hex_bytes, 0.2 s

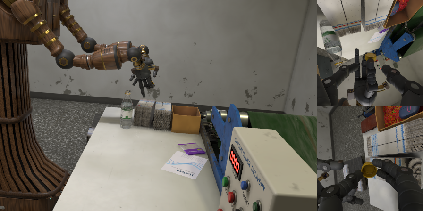R -18 420 1627, 38 75 54, -4 60 -80, 25, tips 0 -23 145, 23 13 147, 0 20 146, -23 85 142. L -23 396 1680, 23 50 -83, 90 -43 -2, 46, tips 0 33 145, 23 -103 129, 0 -31 146, -23 -103 129. Camera 662, 3 32 95, 100 -8 0

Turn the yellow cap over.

800800800800800800EBA8008008008008008008008008008008008007FE8018B2800800800A2F800800800800800800800800800800800800
